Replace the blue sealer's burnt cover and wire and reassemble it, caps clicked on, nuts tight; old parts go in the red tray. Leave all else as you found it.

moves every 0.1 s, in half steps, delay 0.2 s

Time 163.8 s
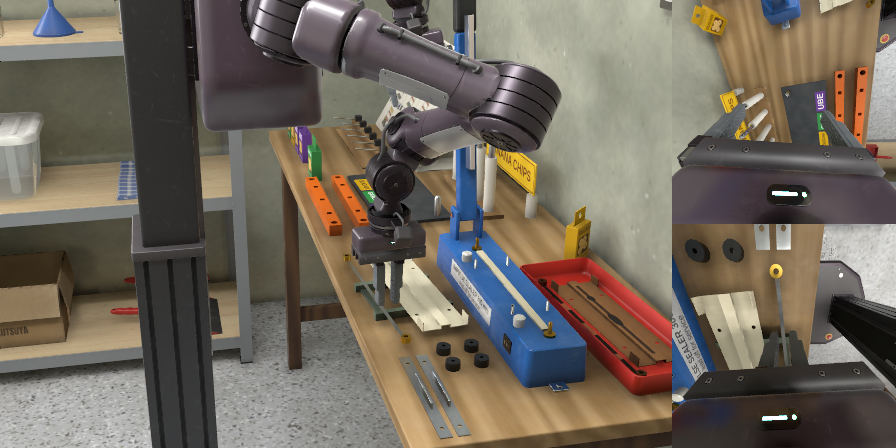C522 R519675583500600500404500473015e554577525 L544617689521598493403522508110e465541727

R480514564
R483516552
R491520525
R497524506
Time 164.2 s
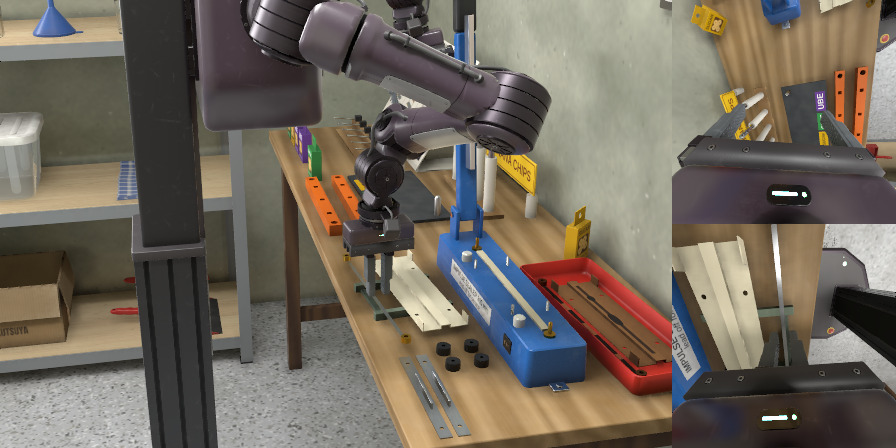C522 R515677597500600500404500472015e554584540 L544617689521598493403522507110e465541727

R500516498
hold
hold
R498498498500500500495
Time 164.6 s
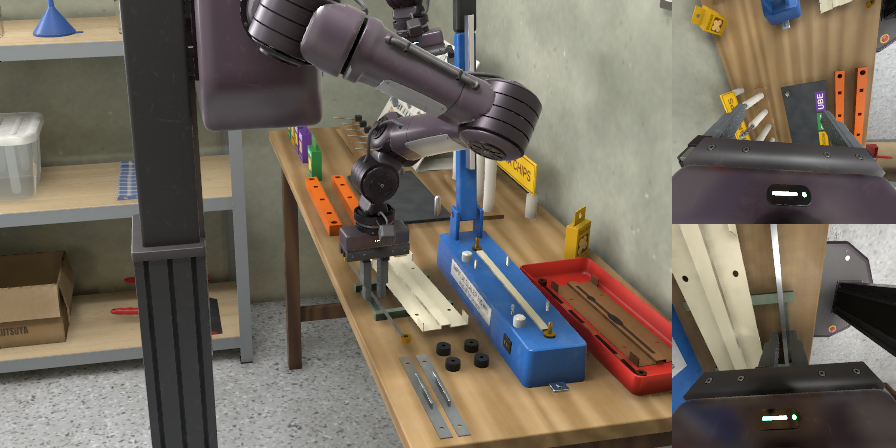C522 R515681599500600500404500472015e553585541 L544617689521598493403522508110e465541727

hold
R498500498500500500495
R498500498
R498500498502500500497
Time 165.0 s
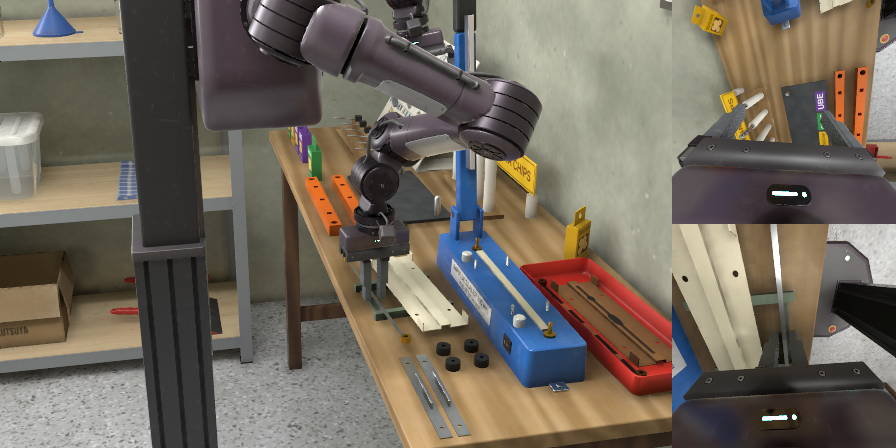C522 R515681599500600500404500472009e553585541 L544617689521598493403522507110e465541727

R498498498
Re503494506
hold
hold
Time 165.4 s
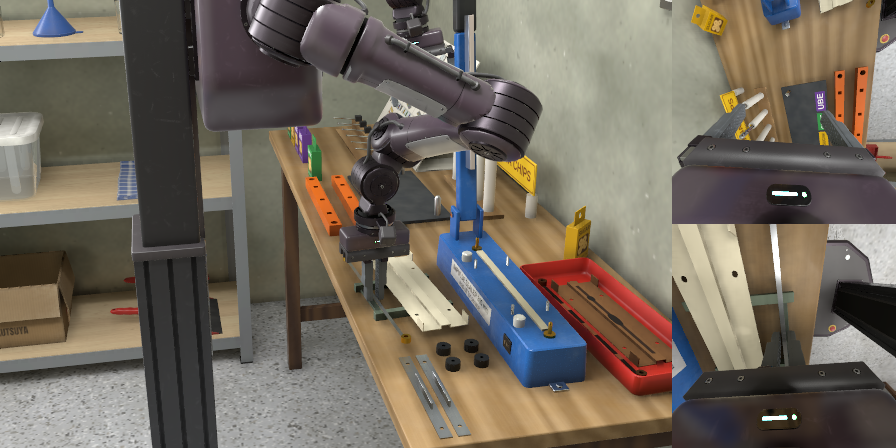C522 R515681599500600501404500472010e553585541 L544617689521598493403522508110e465541727

R498500498500500500497
hold
hold
R498500498500500500504
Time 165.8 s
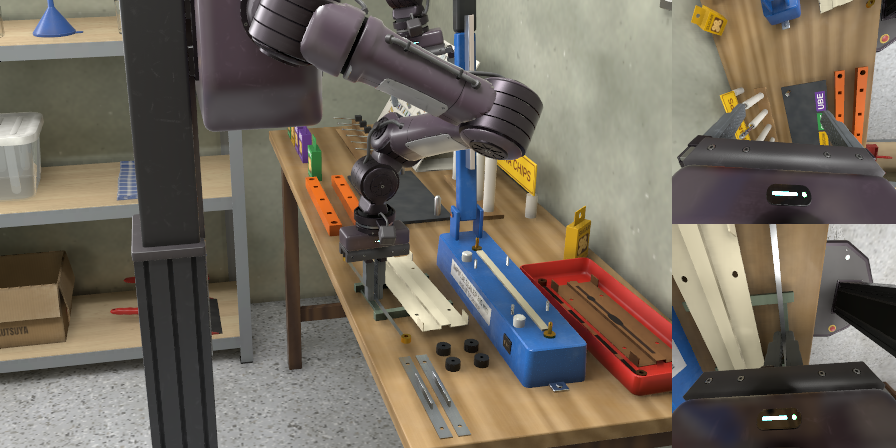C522 R515681599500600501404500472005e553585541 L544617689521598493403522508110e465541727

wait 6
R498482498
R498460498
R500434500e520454515
R504416497500502498500e531416528
R517416478498504500500e529410498
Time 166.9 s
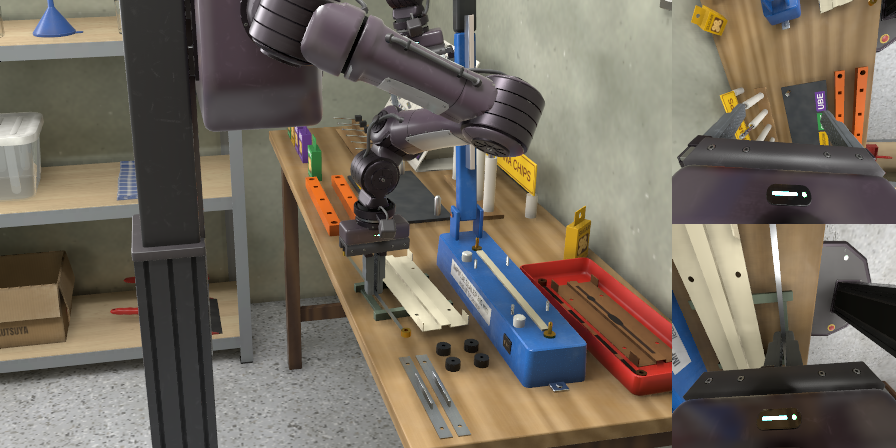C522 R515673599500600501404500472005e555580542 L544617689521598493403522508110e465541727

R532432456e515436445
R551460436500504500500
R563486421500504500500
R571498418500504500500
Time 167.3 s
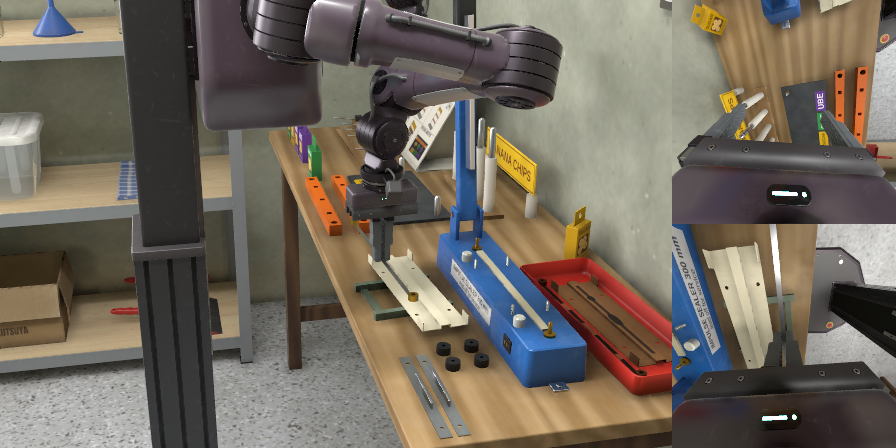C522 R520659593500600500403500474005e559565532 L544617689521598493403522507110e465541727

R578500429
R588500459500502500500
R598500488498504500500
R603500511498504498500e507486511
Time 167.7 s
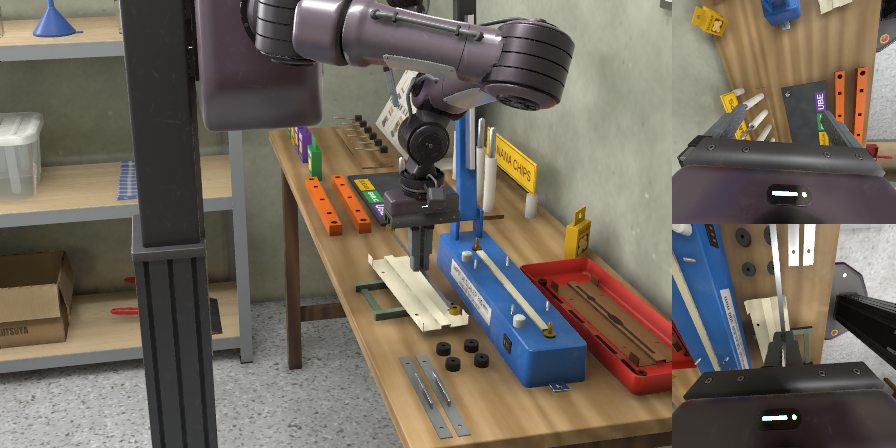C522 R540658576500600500403500477005e553559510 L544617688521598493403522508110e464542727

R602498523500504498500e513486526
R594500524e514492532
R580502518500502500500e514500536
R551512511500502498500e509508525
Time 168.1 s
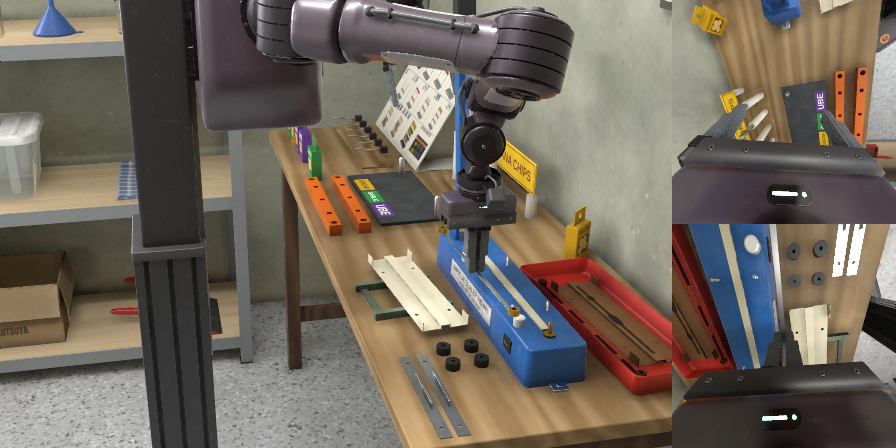C522 R560658580500600500402500479005e555557515 L544617689521598493403521507110e464541727

R524520505e506510519
R506514501
hold
hold
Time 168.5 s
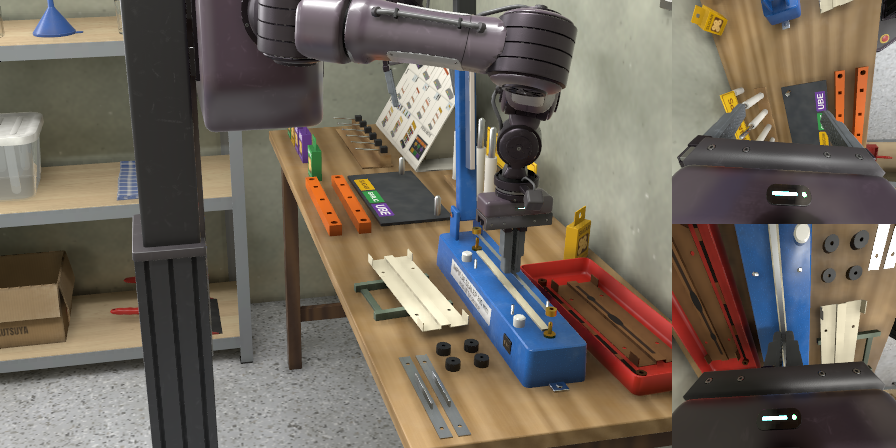C522 R570662583500600500402500480005e557558518 L544617689521598493403522508110e464541727

hold
R498500498
R498504498
R497508496
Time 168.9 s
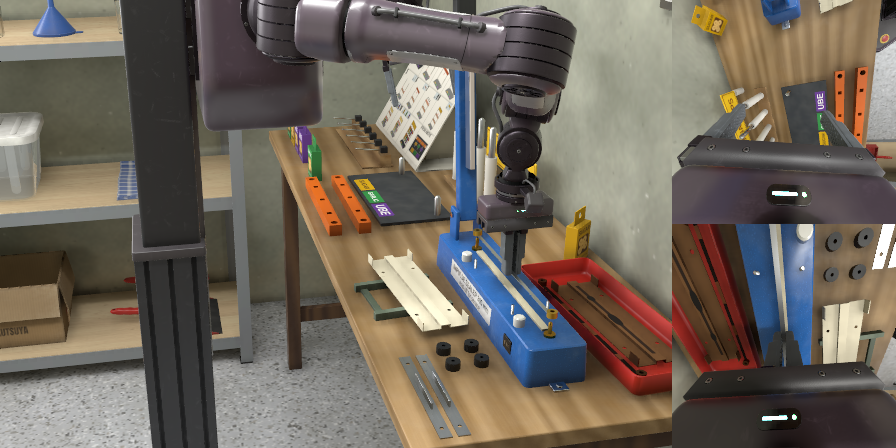C522 R570662583501600500402501480005e557558518 L544617689521598493403522508110e464541727

R497510496
R498510498
R498510498500500502500
R498510498
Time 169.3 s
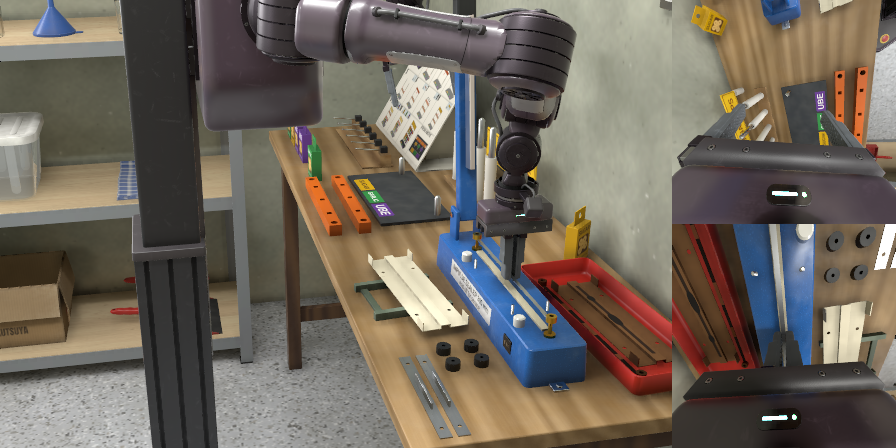C522 R570664582501600500402501480005e557559519 L544617689521598493403522508110e464541727

R498512498
R498510498
R498508498502500500500
R498506498
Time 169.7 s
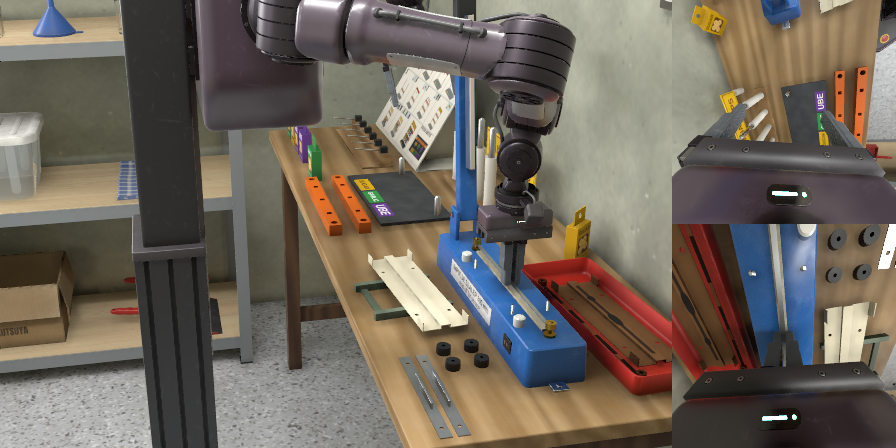C522 R570667582500600500402500480005e557561519 L544617689521598493403522508110e464541727

hold
hold
R498498498500500500510
R498498498500500500509
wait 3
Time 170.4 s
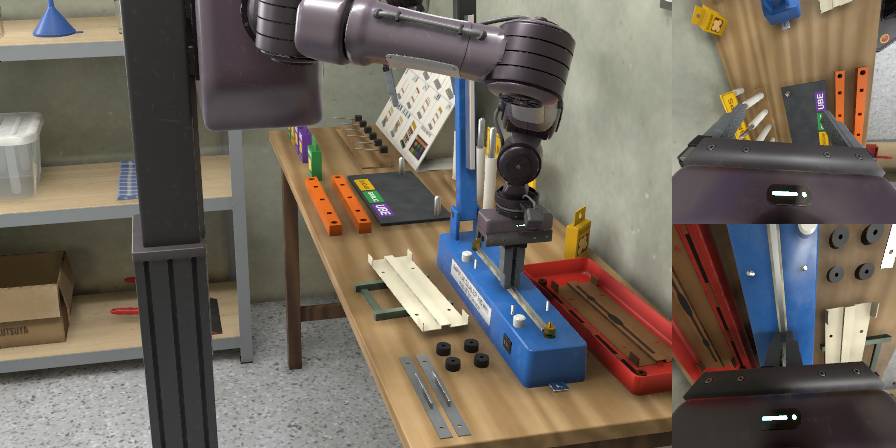C522 R570668582499600500402499480005e556561519 L544617689521598493403522508110e464541727

hold
hold
hold
R498480498
R497462492500500500513
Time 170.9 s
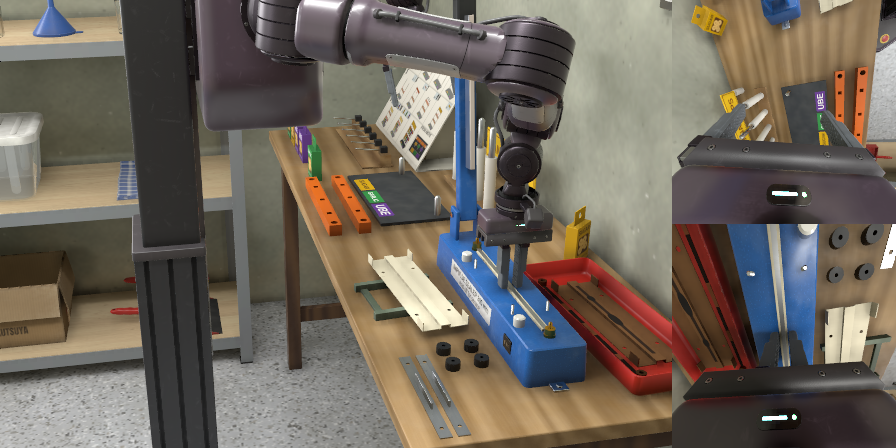C522 R570668582499600500402499480014e556561519 L544617689521598493403522508110e464541727

R496462467
R495472443
R494482419
R492490402500502498500e459482424
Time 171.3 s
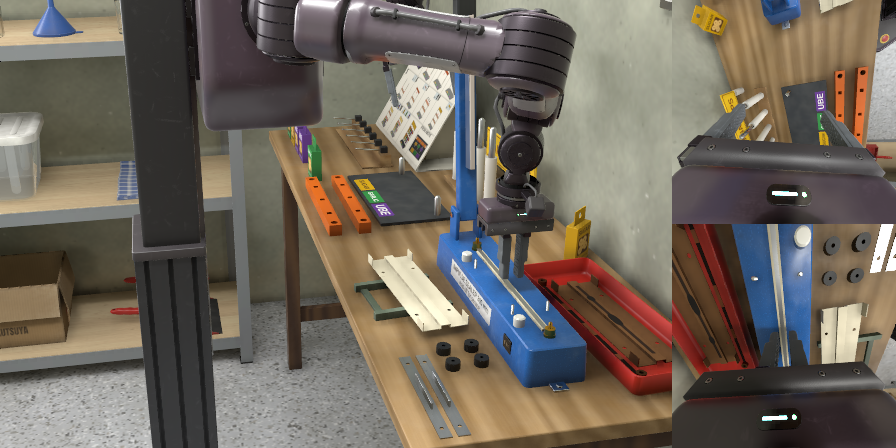C522 R569661578499600500402499480014e554557511 L544617689521598493403522508110e464541727

R493494400
R493498412
R493510443
R498520471
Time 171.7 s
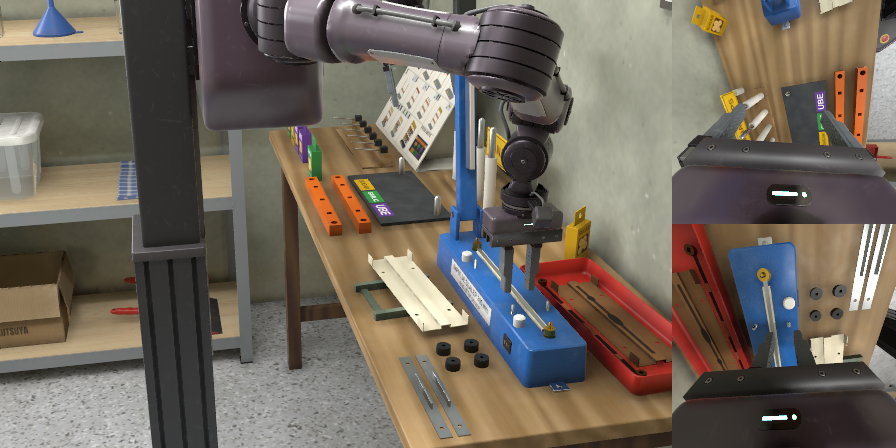C522 R568659557500600500402500481027e543554495 L544617689521598493403522508110e464541727

R499514490
R498504498
hold
hold
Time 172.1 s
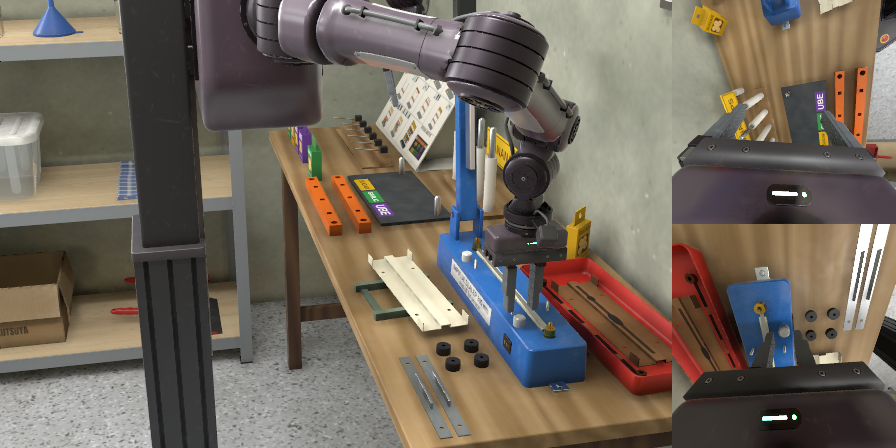C522 R568662552500600500402500481027e542555493 L544617689521598493403521508110e465541727

hold
hold
R498512498
R500522498
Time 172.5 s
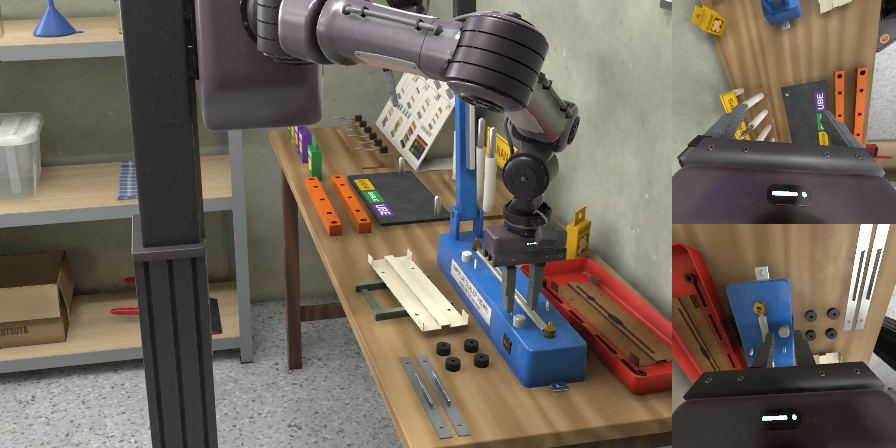C522 R568662552500600500402500481027e542555493 L544617689521598493403522508110e464541727

R498526498500498500500
R498522500
R498512500
hold
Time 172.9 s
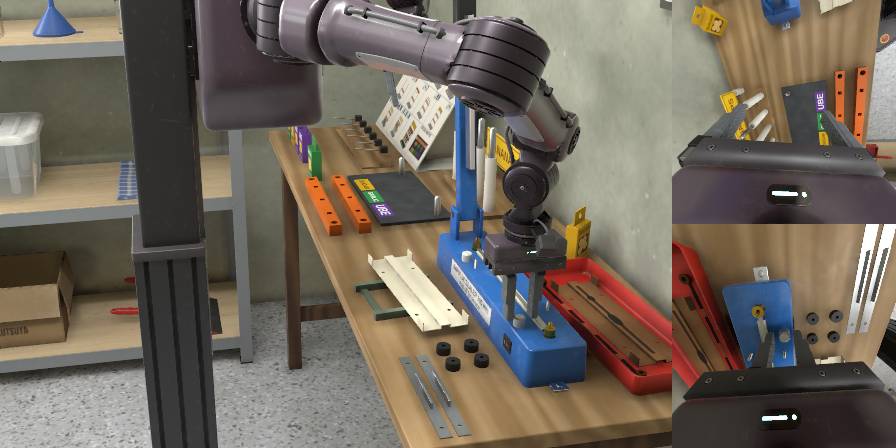C522 R568667551500600500402500480027e543558494 L544617689521598493403522508110e464541727

hold
R498500500500500500473
hold
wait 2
R498498498
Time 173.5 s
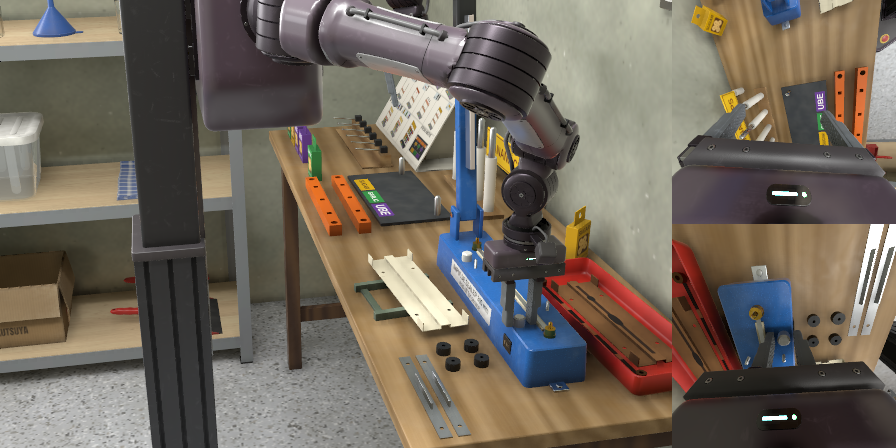C522 R568668551500600500402500480027e543558494 L544617689521598493403522508110e464541727

hold
hold
hold
R498480500
R500462498
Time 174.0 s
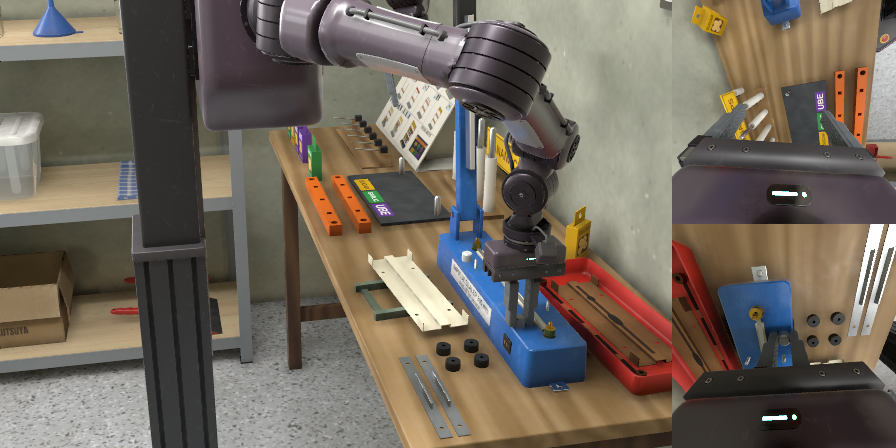C522 R568668551500600500402500480017e543558494 L544617689521598493403522508110e464541727

R509454489
R521458478e495476493
R536472468
R543492461
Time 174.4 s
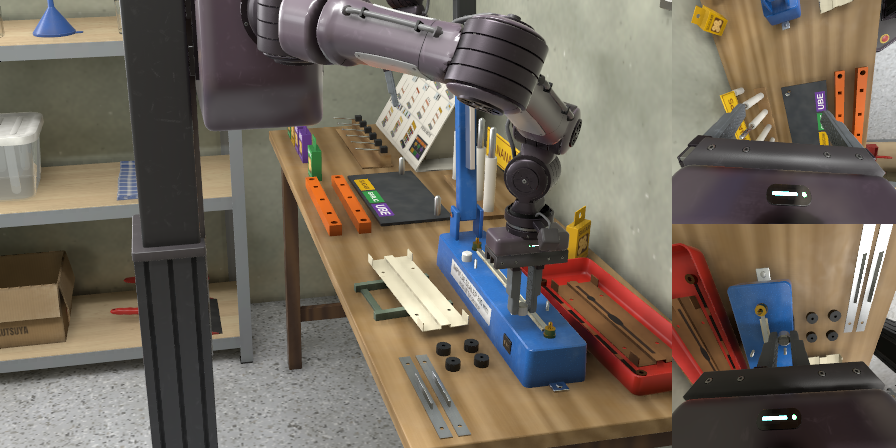C522 R570659549500600500402500480017e541554491 L544617689521598493403522508110e464541727

R532510472498502500500
R514518486
R503512494
hold
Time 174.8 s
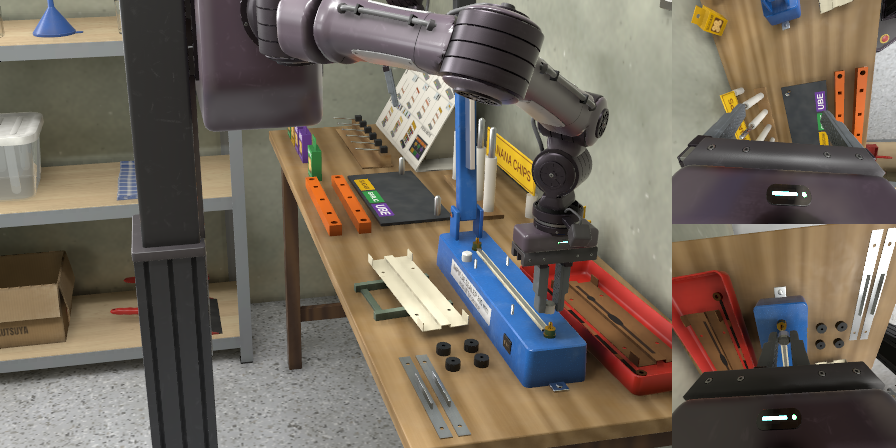C522 R577659543500600499402500481017e540554491 L544617689521598493403521508110e464541727

hold
R498500500
hold
R498504500
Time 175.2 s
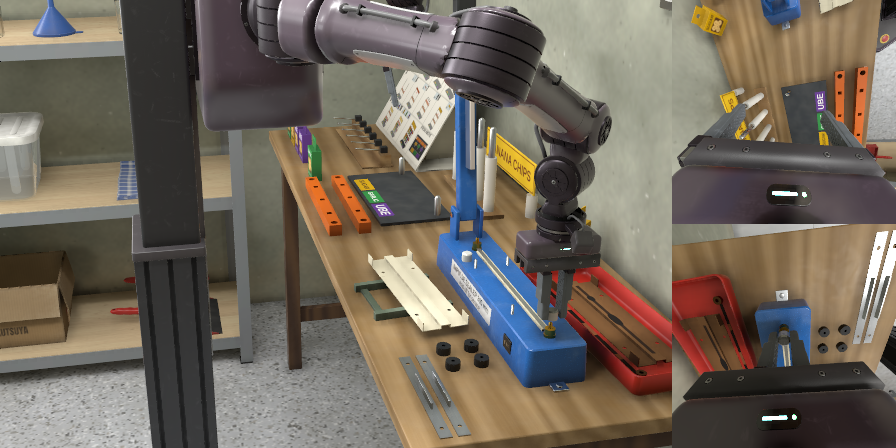C522 R578660543500600499402500481017e540554491 L544617689521598493403522508110e464541727

R498508502502500500500
R498510500
R498510500
R498508500
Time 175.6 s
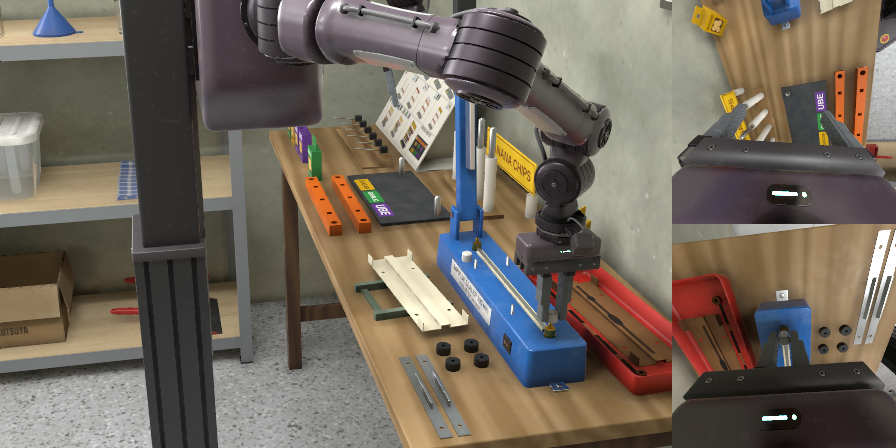C522 R578662543500600500402500481017e541554491 L544617689521598493403522508110e464541727

R500508500502498500500
R500506500
R498502500
hold
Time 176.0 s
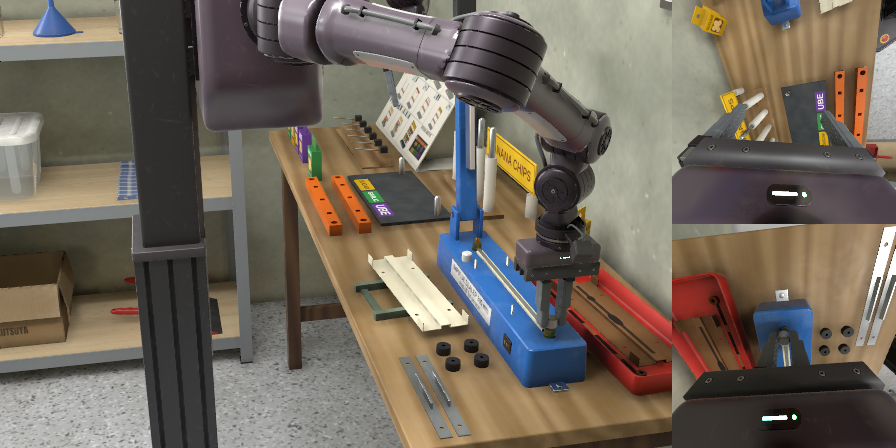C522 R578664543499600501402500480017e541555492 L544617689521598493403522508110e464541727

hold
R498506500
R498510500
R498514500
R498520500500500500500
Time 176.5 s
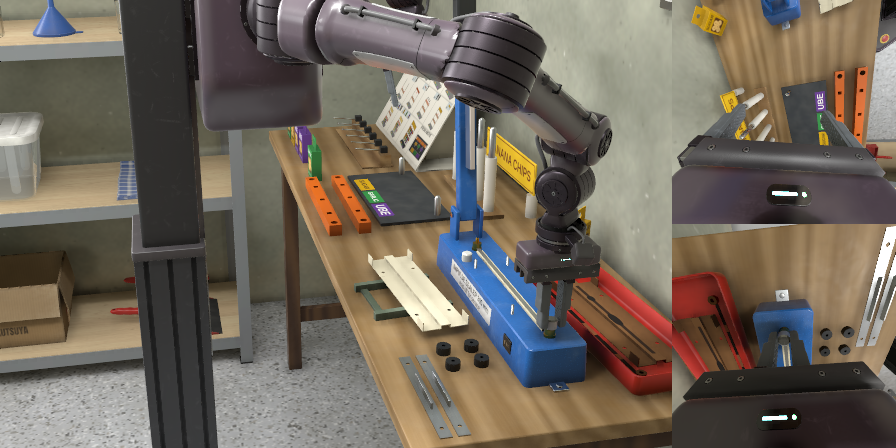C522 R578664543500600501402500480017e541555492 L544617689521598493403522508110e465541727

R498524498
R498528498
R498528498
hold
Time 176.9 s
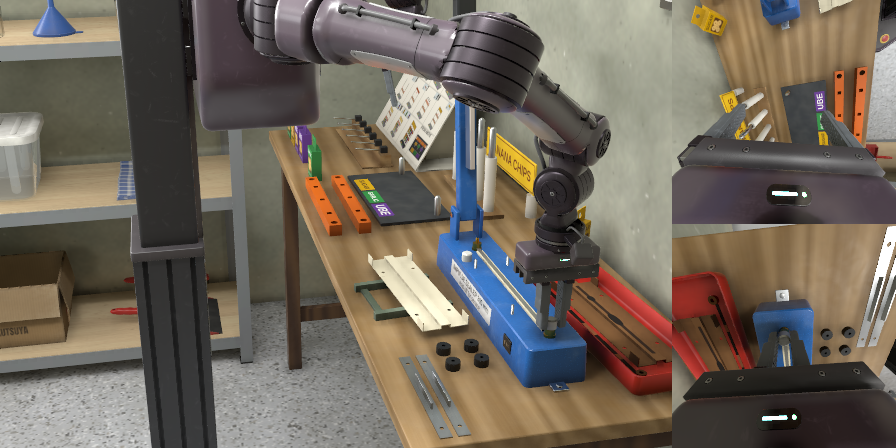C522 R578665543500600500402500480018e541556492 L543617689521597493403522508110e465541727

R498516498
R498508498
R498502498
R498498498500500500511
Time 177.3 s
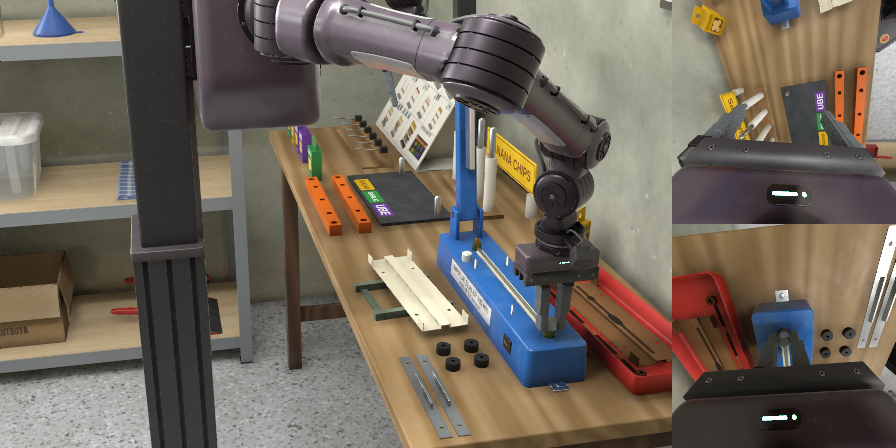C522 R578666543500600500402500480017e541556492 L544617689521598493403521508110e465541727

R500496498
hold
hold
hold
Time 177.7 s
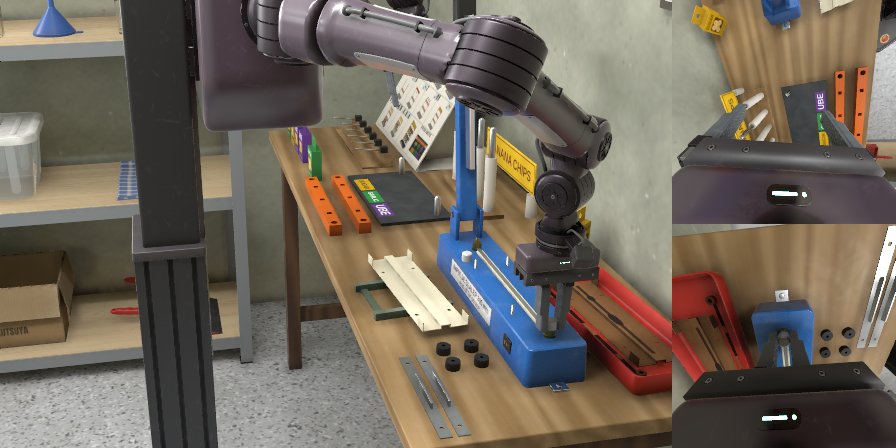C522 R578665543500600500402500480028e541556492 L544617689521598493403522507110e464541727

hold
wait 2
R495482505
R492468517502500500500
R484472544504500501500
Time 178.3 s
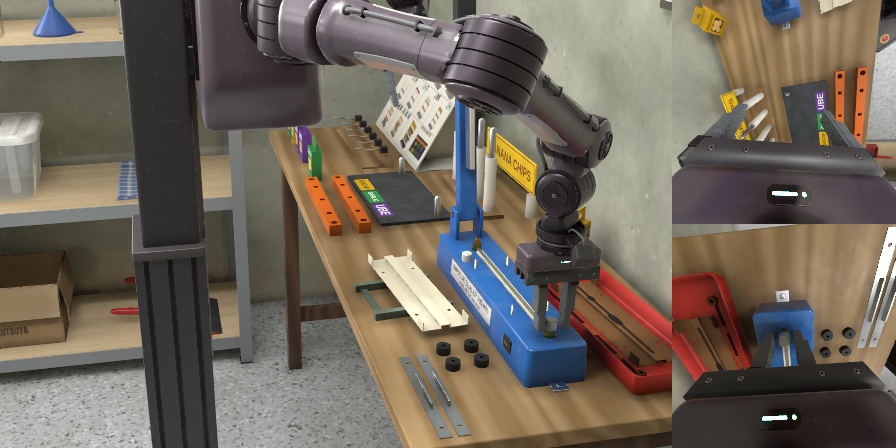C522 R578663544500600501402500480028e541555492 L544617689521598493403522508110e464541727

R473486571506500501500e525496527
R468492591508500501500
R467494599510500501500
R465496600510500503500
